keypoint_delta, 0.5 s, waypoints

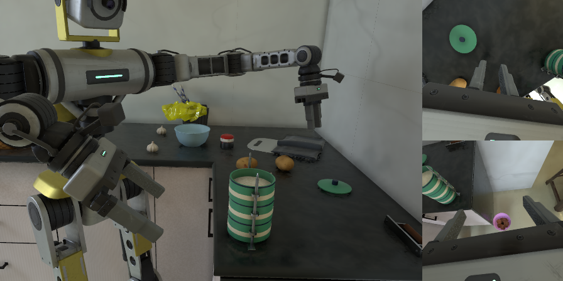R -77 240 411, 76 65 9, 12 0 -99, 110. L 326 239 937, 17 97 -18, -76 1 -65, 26. Base. Camera 478, 1 31 95, 100 -3 0

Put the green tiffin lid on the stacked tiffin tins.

R500500500 L566594561530494489515495503 B500500500
